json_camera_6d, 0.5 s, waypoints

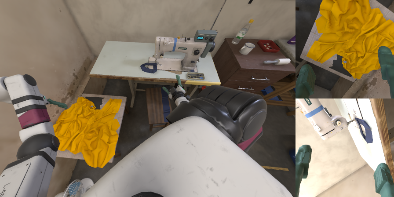R 153 -102 649, -16 -71 68, -65 60 46, 100. L -491 72 512, 0 50 87, -77 56 -32, 100. Camera 1452, 0 -49 -87
{"right": {"position": [0.153, -0.102, 0.649], "rotation": [0.738, 0.371, 0.563, -0.655, 0.597, 0.464], "gripper": 0.100}, "left": {"position": [-0.491, 0.072, 0.512], "rotation": [0.641, 0.667, -0.380, -0.768, 0.557, -0.317], "gripper": 0.100}}

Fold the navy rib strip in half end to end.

{"right": {"position": [0.243, -0.023, 0.682], "rotation": [0.103, 0.830, 0.548, -0.954, -0.073, 0.291], "gripper": 0.100}, "left": {"position": [-0.491, 0.072, 0.511], "rotation": [0.641, 0.668, -0.379, -0.768, 0.557, -0.317], "gripper": 0.100}}
